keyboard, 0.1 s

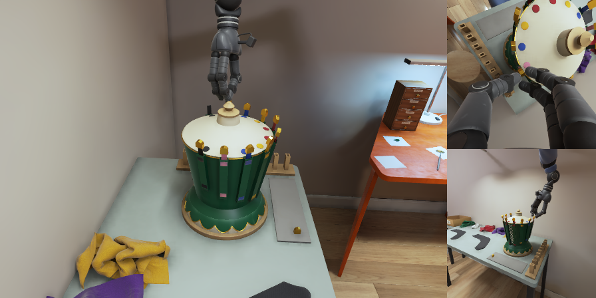R 18 313 820, 1 94 -35, -54 -29 -79, 0, tips 0 -12 175, 15 16 178, -15 5 174. Base. Camera 619, 1 52 85, 100 -3 0

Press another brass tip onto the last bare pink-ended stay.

> d7 r15 s5 z11 thumb 0 -2 1 index 0 -2 -1 middle 0 1 0
